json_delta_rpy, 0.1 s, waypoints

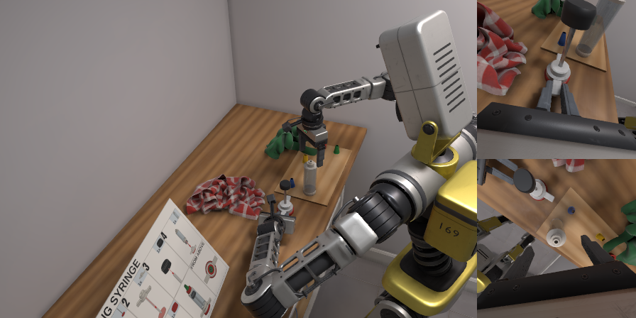R 440 -36 177, -1 0 -100, 96 -27 -1, 92. L 416 129 25, 45 -72 -53, -85 -53 0, 17. Base. Camera -256 816 1036, 62 -48 -62, -66 -75 -8

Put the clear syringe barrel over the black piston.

{"right": {"position": {"x": -0.9, "y": 0.2, "z": -25.6}, "rotation": {"roll": 0.0, "pitch": -0.1, "yaw": -0.1}}, "left": {"position": {"x": 0.6, "y": 0.1, "z": 0.1}, "rotation": {"roll": 0.1, "pitch": 0.1, "yaw": -0.1}, "grip": 0.00}}
